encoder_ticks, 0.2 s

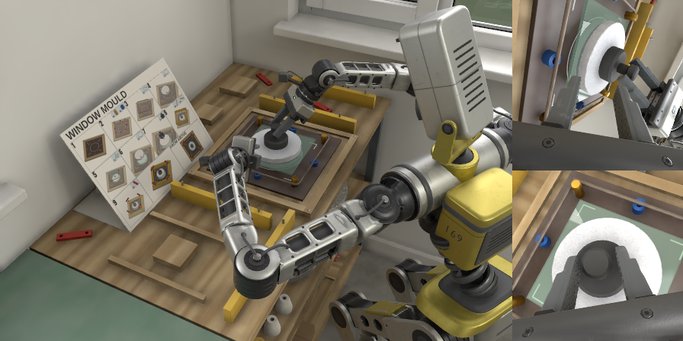R joints 94 4 -80 75 -91 61 4, 507 163 891, 24 60 -77, 93 -38 0, 40. L joints 117 94 -109 116 -54 49 50, 430 288 899, 52 -68 -52, 32 -41 85, 37. Torso joints 218. Base. Camera -515 863 1773, 65 -40 -64, -54 -84 -2
3120,2092,1136,2899,1011,2741,2092,40,3384,3118,809,3371,1438,2604,2612,37,218,0,0,2048

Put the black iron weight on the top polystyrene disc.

3119,2090,1134,2896,1012,2743,2091,44,3384,3118,809,3371,1438,2604,2612,37,218,0,0,2048
